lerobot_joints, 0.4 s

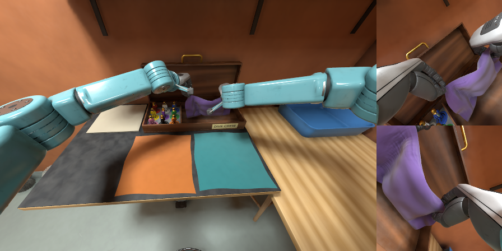R joints 117 30 -118 96 -147 71 -102, 686 -212 106, 38 -39 -84, 92 7 39, 0, tips 16 41 122, 21 55 125, 4 57 124. L joints 99 16 -82 79 43 -52 60, 688 -30 146, 32 -25 -91, -88 28 -38, 0, tips 15 -43 122, 21 -55 125, 5 -53 123. Torso joints 227. Base. Head -3 43. Camera 185 -4 426, 73 -4 -68, -5 -100 0
{"right_j1.pos": 117.1, "right_j2.pos": 30.3, "right_j3.pos": -117.6, "right_j4.pos": 95.8, "right_j5.pos": -146.7, "right_j6.pos": 70.6, "right_j7.pos": -101.6, "right_grip.pos": 0, "right_thumb_x.pos": 16.2, "right_thumb_y.pos": 40.9, "right_thumb_z.pos": 122.2, "right_index_x.pos": 21.1, "right_index_y.pos": 55.1, "right_index_z.pos": 124.6, "right_middle_x.pos": 3.8, "right_middle_y.pos": 56.6, "right_middle_z.pos": 123.8, "left_j1.pos": 98.7, "left_j2.pos": 15.9, "left_j3.pos": -82.3, "left_j4.pos": 79.5, "left_j5.pos": 42.9, "left_j6.pos": -51.7, "left_j7.pos": 60.5, "left_grip.pos": 0, "left_thumb_x.pos": 15.1, "left_thumb_y.pos": -42.6, "left_thumb_z.pos": 122.3, "left_index_x.pos": 21.2, "left_index_y.pos": -55.3, "left_index_z.pos": 124.6, "left_middle_x.pos": 4.5, "left_middle_y.pos": -52.8, "left_middle_z.pos": 123.3, "t1.pos": 226.6, "forward.pos": 0.0, "left.pos": 0.0, "turn_left.pos": 0.0, "pan.pos": -2.9, "tilt.pos": 43.0}

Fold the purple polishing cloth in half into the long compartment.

{"right_j1.pos": 117.2, "right_j2.pos": 30.3, "right_j3.pos": -117.5, "right_j4.pos": 96.0, "right_j5.pos": -145.7, "right_j6.pos": 70.6, "right_j7.pos": -102.2, "right_grip.pos": 0, "right_thumb_x.pos": 16.9, "right_thumb_y.pos": 49.1, "right_thumb_z.pos": 118.8, "right_index_x.pos": 20.0, "right_index_y.pos": 46.9, "right_index_z.pos": 121.3, "right_middle_x.pos": 3.9, "right_middle_y.pos": 54.7, "right_middle_z.pos": 122.9, "left_j1.pos": 98.7, "left_j2.pos": 15.8, "left_j3.pos": -82.3, "left_j4.pos": 79.8, "left_j5.pos": 43.1, "left_j6.pos": -52.2, "left_j7.pos": 60.6, "left_grip.pos": 0, "left_thumb_x.pos": 16.1, "left_thumb_y.pos": -48.9, "left_thumb_z.pos": 119.8, "left_index_x.pos": 20.6, "left_index_y.pos": -48.0, "left_index_z.pos": 121.8, "left_middle_x.pos": 4.5, "left_middle_y.pos": -53.0, "left_middle_z.pos": 123.5, "t1.pos": 226.6, "forward.pos": 0.0, "left.pos": 0.1, "turn_left.pos": 0.0, "pan.pos": -2.9, "tilt.pos": 42.8}
